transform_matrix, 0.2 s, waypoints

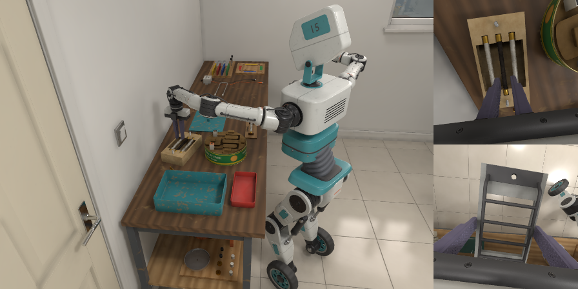R 418 -523 158, 0 0 -100, -58 81 0, 120. L 573 417 118, -1 0 -100, -90 -43 1, 21. Base. Camera -679 1252 1025, 63 -55 -54, -67 -74 -3
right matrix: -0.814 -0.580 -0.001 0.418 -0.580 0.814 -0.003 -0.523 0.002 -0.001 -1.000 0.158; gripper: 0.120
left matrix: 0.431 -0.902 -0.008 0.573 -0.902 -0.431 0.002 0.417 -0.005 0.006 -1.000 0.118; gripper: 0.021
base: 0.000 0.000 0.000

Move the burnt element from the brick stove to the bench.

right matrix: -0.815 -0.580 0.000 0.418 -0.580 0.815 -0.003 -0.523 0.001 -0.002 -1.000 0.160; gripper: 0.110
left matrix: 0.431 -0.902 -0.008 0.580 -0.902 -0.431 0.001 0.410 -0.005 0.007 -1.000 0.098
